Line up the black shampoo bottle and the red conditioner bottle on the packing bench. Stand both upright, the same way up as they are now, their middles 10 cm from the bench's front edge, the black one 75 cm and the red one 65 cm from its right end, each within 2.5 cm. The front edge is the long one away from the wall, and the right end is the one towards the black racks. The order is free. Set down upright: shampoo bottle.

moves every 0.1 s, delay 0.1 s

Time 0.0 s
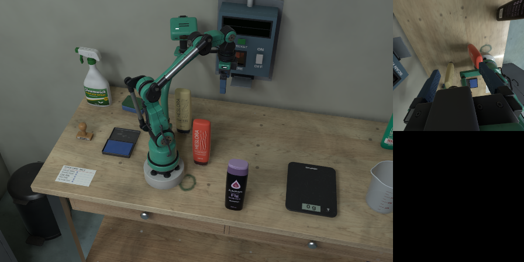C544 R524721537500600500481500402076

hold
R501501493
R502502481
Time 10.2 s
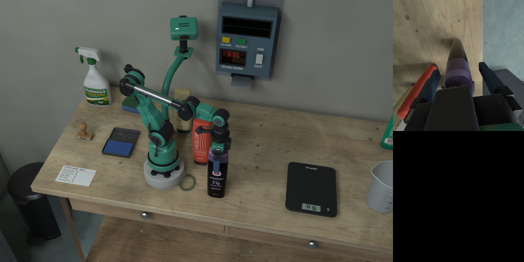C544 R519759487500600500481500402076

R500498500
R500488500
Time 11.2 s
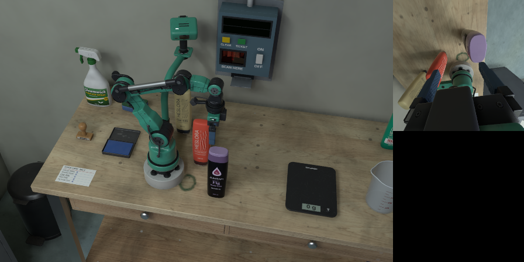C544 R514740501500600499485499401076

R485502544
R487502537500498500500
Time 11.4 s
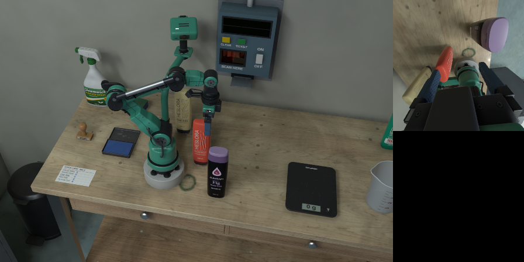C544 R511741511500600500487500401076

R491501526
R495501515501499500500
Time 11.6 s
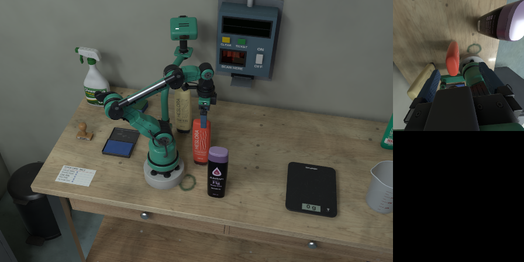C544 R508741519500600499488499401076

hold
hold
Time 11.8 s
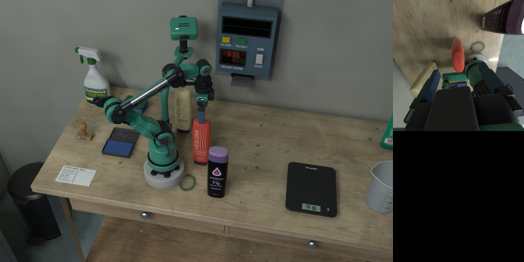C544 R506741522500600500489500401076

hold
R499511500500504501500
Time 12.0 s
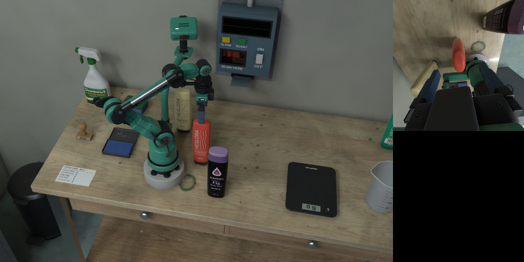C544 R506741522500600500489500401076

R499523500500509501500
R499535500500508500500
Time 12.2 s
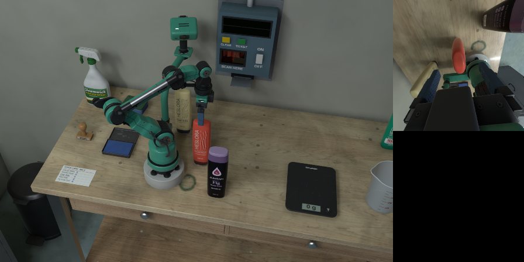C544 R506744522500600500485500401076

R499541500500505500500
R500535500500503500500
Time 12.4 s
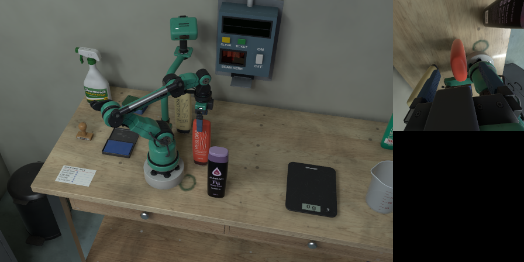C544 R506753522500600500480500402076

R500522500
R500511500
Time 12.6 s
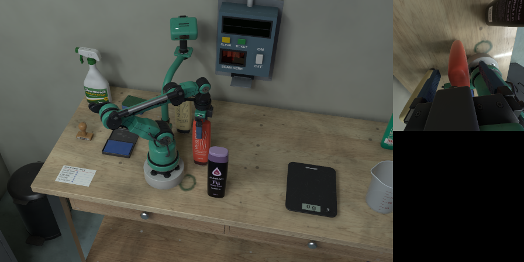C544 R506759522500600500478500402076

hold
hold
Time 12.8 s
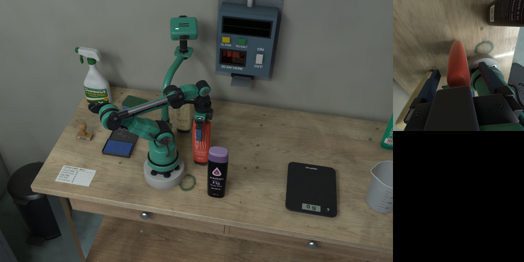C544 R506761522500600500478500403076

R500500500500500500460
R500500500500500500460
R500500500500500500460
hold
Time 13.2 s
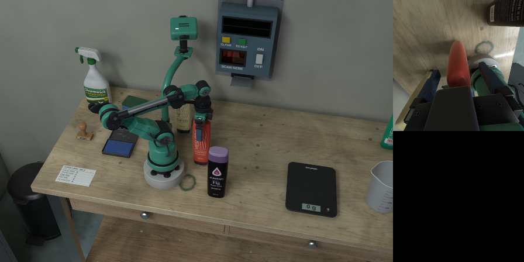C544 R506761522500600500478500403076

R500500500500500500460
R500500500500500500460
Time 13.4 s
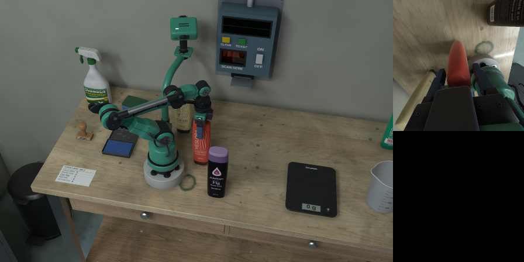C544 R506761522500600500478500402042

R500500500500500500464
hold
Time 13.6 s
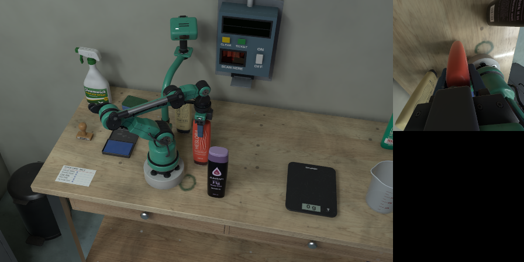C544 R506761522500600500478500402036

R500498500
R500490500
R500480500
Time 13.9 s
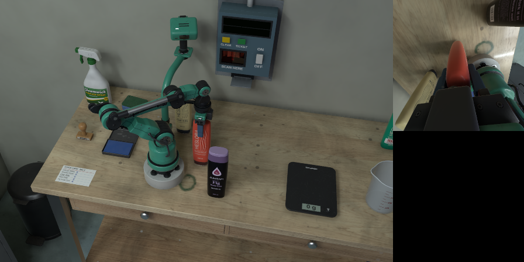C544 R506761522500600500478500402036

R500477500
R500477500
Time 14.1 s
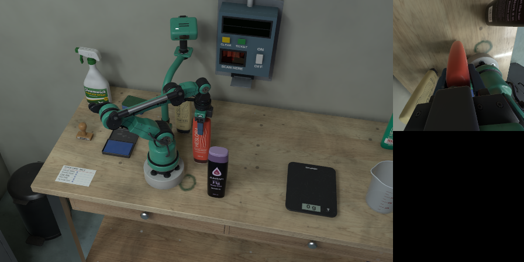C544 R506757522500600500478500402036

R500486500
hold
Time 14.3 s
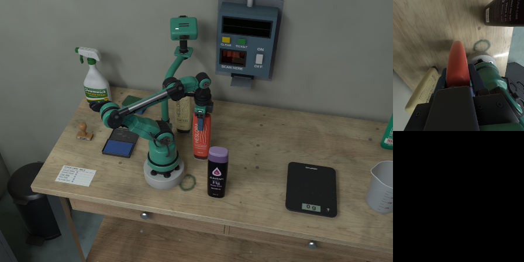C544 R506752522500600500478500402036

hold
hold
